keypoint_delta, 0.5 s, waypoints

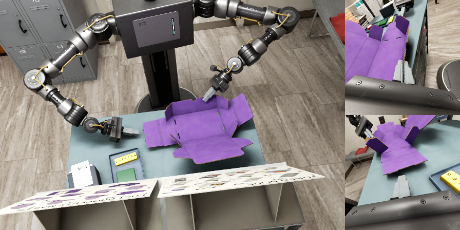R -275 1252 743, 91 41 0, 1 -2 -100, 0. L 56 1221 899, -70 50 -51, -21 53 82, 2. Base. Camera 1279, -7 83 55, 100 8 0

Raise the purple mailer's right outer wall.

R552514510501499505501499496 L500500501500497496498502503 B500500500
